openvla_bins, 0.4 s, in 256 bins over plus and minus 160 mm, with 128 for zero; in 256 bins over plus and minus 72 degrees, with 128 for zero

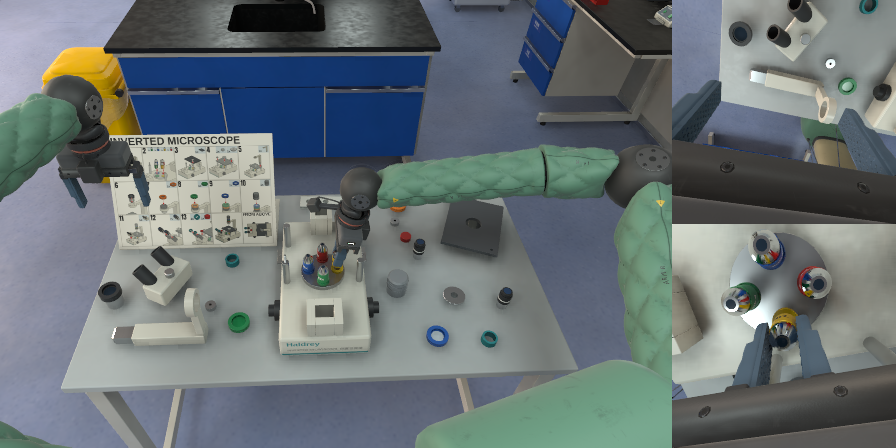R 5 75 1086, -23 70 68, -5 -71 71, 24. L -427 -47 902, -2 71 71, 100 -3 5, 110. Camera 950, 2 -71 -71

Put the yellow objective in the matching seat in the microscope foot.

128 134 133 128 128 128 30 128 128 128 128 128 128 255
